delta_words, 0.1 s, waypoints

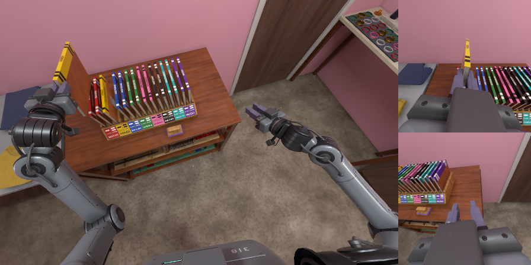R 224 534 315, -44 43 79, 87 0 49, 28. L -456 394 315, -30 30 90, 95 18 26, 12. Base. Camera 790, 0 93 36, 100 0 0

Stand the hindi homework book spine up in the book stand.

R left 1 away 1 tipaway 0 L right 20 up 10 away 40 tipaway 2 ccw 1 tipright 7 close 12 B500501500
